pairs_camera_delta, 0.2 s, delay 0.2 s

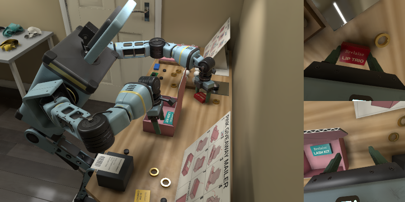R 36 104 1086, 23 81 54, -21 58 -78, 84. L 291 -24 1420, 1 80 59, 54 50 -68, 74. Base. Camera 844, 0 -80 -59

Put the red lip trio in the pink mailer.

R: position x=-17 y=+25 z=-35 rotation rx=+0.1 ry=-2.0 rz=+0.6 | L: position x=+0 y=-33 z=-25 rotation rx=+0.0 ry=+0.0 rz=-0.1 grip=-8 | base forward=+0 left=+0 turn_left=+0.0
